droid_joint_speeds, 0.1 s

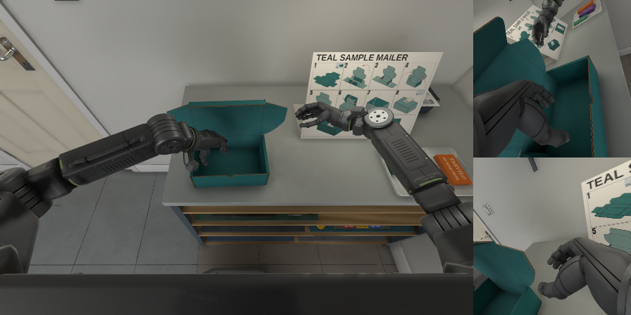R joints 29 43 -30 76 114 -48 0, 576 -204 161, -10 89 -44, 99 11 0, 33, tips 13 17 104, 17 62 105, 3 63 105, -10 63 102, -23 65 92. L joints 48 44 -69 114 50 -55 16, 463 65 121, 1 -3 -100, -64 77 -3, 52, tips 12 -7 105, 18 -72 105, 3 -72 105, -11 -72 102, -23 -74 92. Torso joints 850. Base. Head 0 57. Camera 123 -1 647, 54 0 -84, 0 -100 0

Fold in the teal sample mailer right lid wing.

[-0.04, -0.02, 0.05, 0.01, 0.02, 0.02, -0.01, 0.58, 0.000, 0.000, 0.000, 0.000, 0.000, 0.000, 0.000, 0.000, 0.000, 0.000, 0.000, 0.000, 0.000, 0.000, 0.000, 0.03, -0.01, -0.02, 0.00, 0.04, -0.05, -0.06, 0.35, 0.000, 0.000, 0.000, 0.000, 0.000, 0.000, 0.000, 0.000, 0.000, 0.000, 0.000, 0.000, 0.000, 0.000, 0.000, 0.000, 0.000, 0.000, 0.00, 0.00, 0.00]
